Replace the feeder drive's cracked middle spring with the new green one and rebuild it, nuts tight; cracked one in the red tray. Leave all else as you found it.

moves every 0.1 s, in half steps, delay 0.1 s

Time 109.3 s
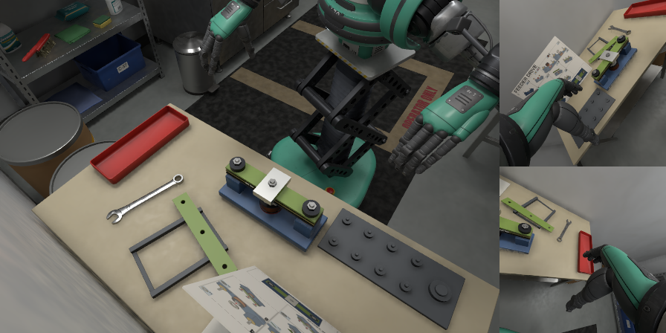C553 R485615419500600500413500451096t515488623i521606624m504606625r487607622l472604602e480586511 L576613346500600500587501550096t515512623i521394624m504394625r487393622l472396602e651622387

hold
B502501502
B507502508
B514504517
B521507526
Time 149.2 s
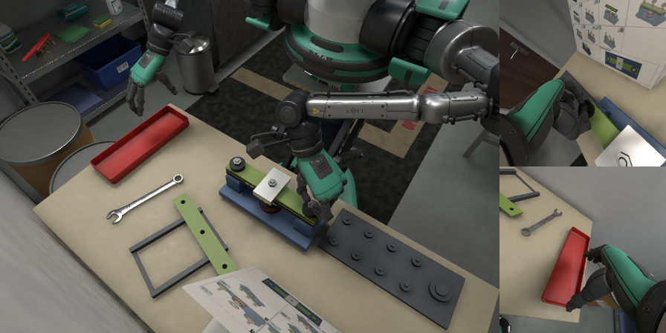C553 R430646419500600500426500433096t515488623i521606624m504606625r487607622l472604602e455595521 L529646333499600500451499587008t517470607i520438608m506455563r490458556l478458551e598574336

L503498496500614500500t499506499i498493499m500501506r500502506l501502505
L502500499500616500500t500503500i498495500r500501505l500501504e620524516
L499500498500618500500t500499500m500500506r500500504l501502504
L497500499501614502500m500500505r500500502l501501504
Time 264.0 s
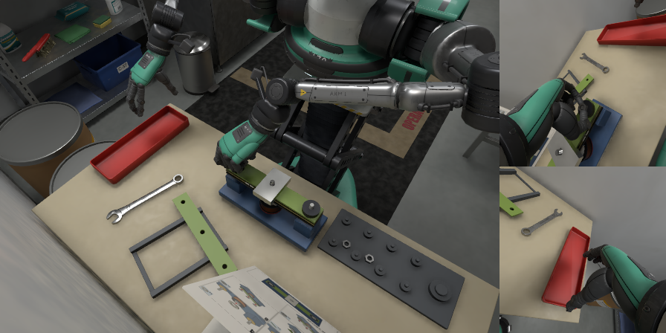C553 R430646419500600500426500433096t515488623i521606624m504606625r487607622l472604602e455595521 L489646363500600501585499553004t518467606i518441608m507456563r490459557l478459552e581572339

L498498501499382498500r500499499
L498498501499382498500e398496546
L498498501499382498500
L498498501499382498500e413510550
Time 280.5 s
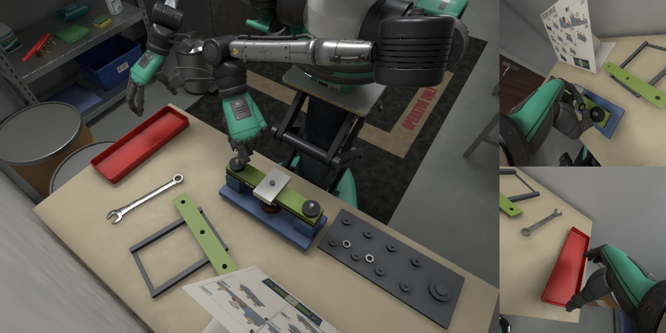C553 R430646419500600500426500433096t515488623i521606624m504606625r487607622l472604602e455595521 L493635361499600500463500593004t523467606i519441608m506455563r490457556l478458551e559567351

L590498438500522500500t499487493i502512493e613488458
L590498438500522500500e618498464
L589500440499522498500t499488494e623506470
L589498440499522498500e627514480
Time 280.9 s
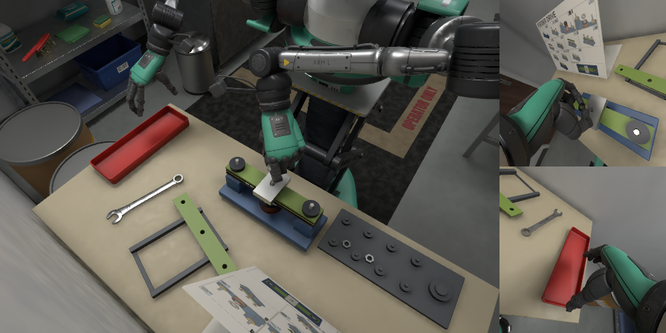C553 R430646419500600500426500433096t515488623i521606624m504606625r487607622l472604602e455595521 L512635348499600500479499598003t522466606i519441608m506455563r490457556l478458551e583564342

L589498440499522498500e632524489
L589500440502522499500e635532500
L589502440500522500500e637542513
L589510440500522500500e630558523
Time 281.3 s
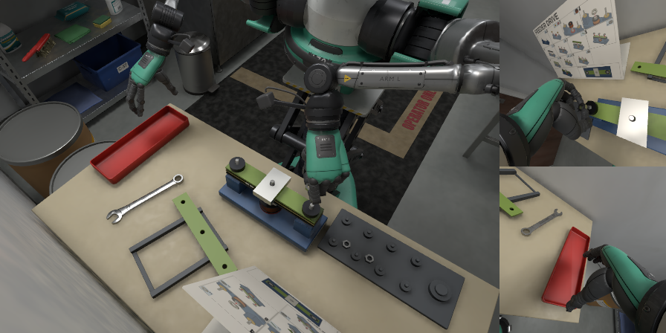C553 R430646419500600500426500433096t515488623i521606624m504606625r487607622l472604602e455595521 L530635336499600501495499600003t521466606i518441608m506455563r490457556l478458551e610569339

L585524442499522498500
L578542445499522498500
L573560452500522500500e597598542
L571566453500522500500
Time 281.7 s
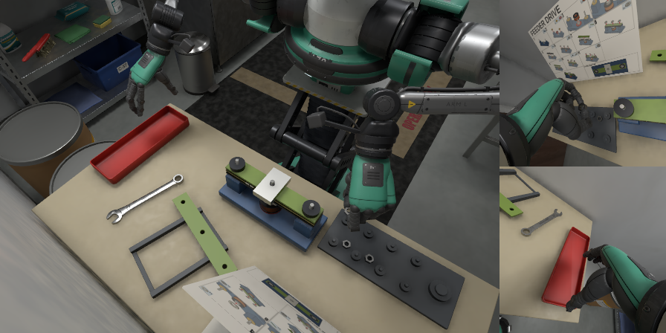C553 R430646419500600500426500433096t515488623i521606624m504606625r487607622l472604602e455595521 L549641322500600501513499599003t521466606i518441608m506455563r490457556l478458551e641589348

L573566452500522500500
L570564451498522501500
L569566454498522501500e552544564
L564566458499520498500e541524554
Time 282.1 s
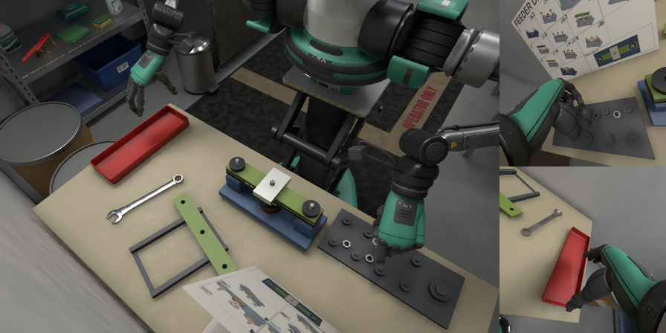C553 R430646419500600500426500433096t515488623i521606624m504606625r487607622l472604602e455595521 L564655312499600501529499596003t521466606i518441608m506455563r490457556l478458551e655603361

L557564462499518498500t498488494
L535558477
L514548491498504501500
L502528499
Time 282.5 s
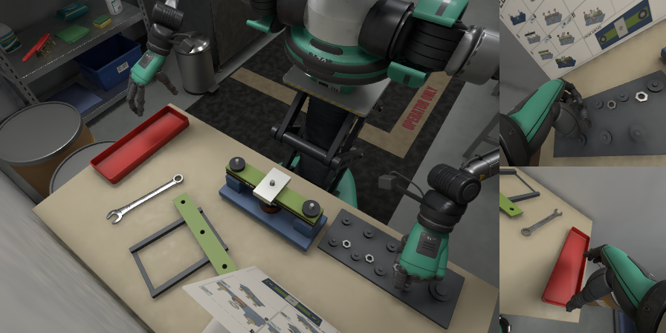C553 R430646419500600500426500433096t515488623i521606624m504606625r487607622l472604602e455595521 L574668306500600501539499592003t519466606i518441608m506455563r490457556l478458551e659604366

hold
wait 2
L500500500
hold
L500502500i502513492
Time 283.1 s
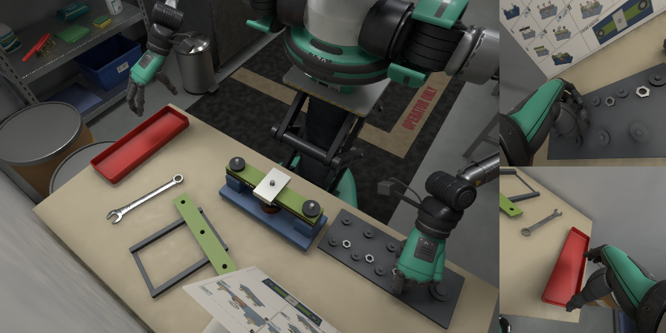C553 R430646419500600500426500433096t515488623i521606624m504606625r487607622l472604602e455595521 L574670306500600500539500592003t518466605i518441608m506455563r490457556l478458551e659604366

L500504500
L500508500
L500510500
L500508500e497492495
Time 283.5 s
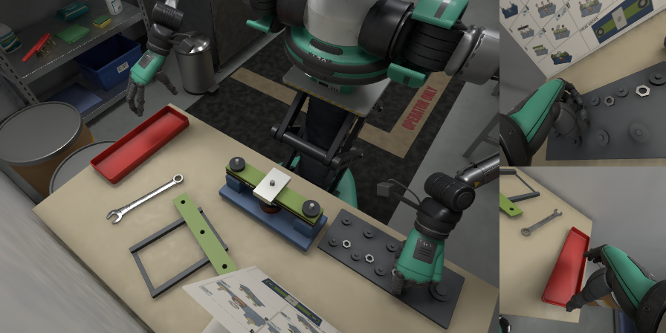C553 R430646419500600500426500433096t515488623i521606624m504606625r487607622l472604602e455595521 L574672306500600500539500592003t518466605i518441608m506455563r490457556l478458551e658604366

L500504500e497490495
L500502500
L500504500
L500504500
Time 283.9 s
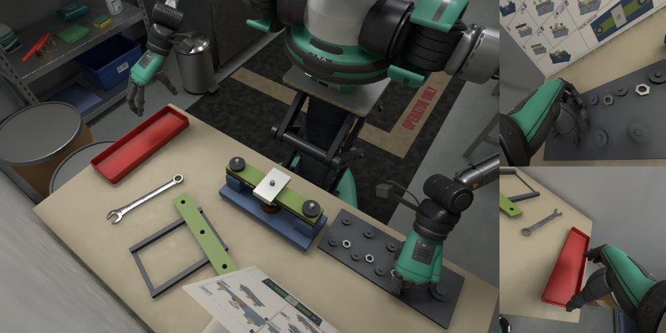C553 R430646419500600500426500433096t515488623i521606624m504606625r487607622l472604602e455595521 L574673306500600500539500592003t518466605i518441608m506455563r490457556l478458551e658603365

hold
L500502500
L500504500
hold
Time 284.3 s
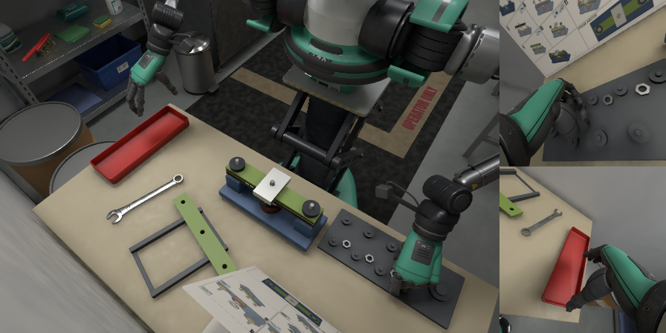C553 R430646419500600500426500433096t515488623i521606624m504606625r487607622l472604602e455595521 L574674306500600500539500592003t518466605i518441608m506455563r490457556l478458551e658603365

L500500500
hold
hold
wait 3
Lt501492497i502509496
